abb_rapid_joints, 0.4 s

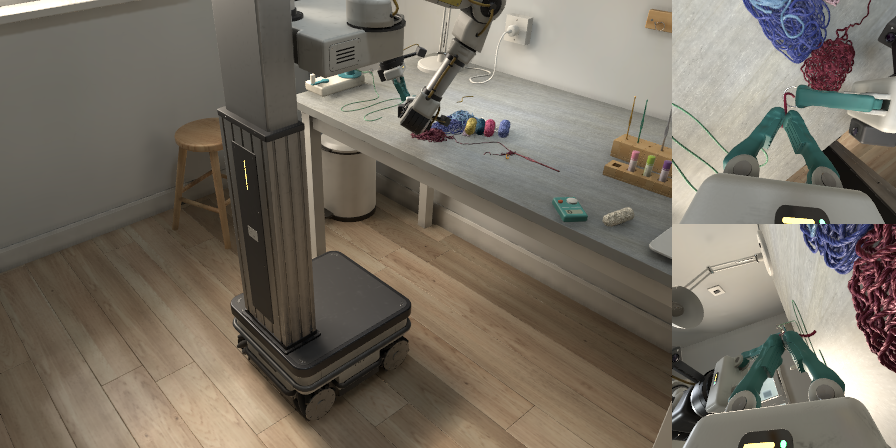R joints 20 100 7 111 -60 -86 -121, 326 -50 816, 69 70 -21, -15 -15 -98, 1. L joints 22 79 41 126 33 -35 81, 325 -12 837, 22 -32 -92, -81 -58 0, 0. Torso joints 773. Camera -835 -1164 1456, 52 66 -54, 78 -63 -3
T_ROB_R: MoveAbsJ [19.8,100.3,6.7,111.1,-60.2,-86.4,-121.3], vmax, fine, tool0;
T_ROB_R: g_MoveTo 0.8;
T_ROB_L: MoveAbsJ [21.6,78.8,40.7,125.9,33.1,-35.2,80.7], vmax, fine, tool0;
T_ROB_L: g_MoveTo 0.0;
Set_torso [772.7];

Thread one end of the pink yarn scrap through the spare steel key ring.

T_ROB_R: g_MoveTo 0.0;
T_ROB_L: MoveAbsJ [21.6,78.7,40.8,126.0,33.2,-35.2,80.7], vmax, fine, tool0;
